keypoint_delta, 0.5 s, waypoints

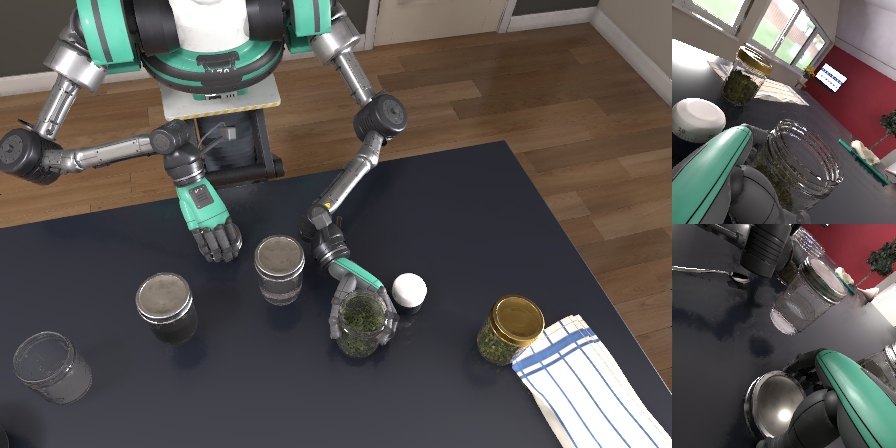R -183 870 601, 0 100 0, 57 0 -82, 81, tips 16 0 125, 21 96 125, 4 97 125, -12 92 121, -27 91 109. L 91 829 379, -8 30 -95, -100 0 9, 67, tips 16 -4 124, 21 -85 125, 4 -87 125, -12 -89 121, -28 -88 109. Camera 887, 5 80 59, 100 -6 0

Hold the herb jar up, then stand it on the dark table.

R504465502510500490491500513t500544494i499473500m501484499r501494500l500501500 L501428507505500503473501499t501458493i499526496m500515497r500507500l501506501
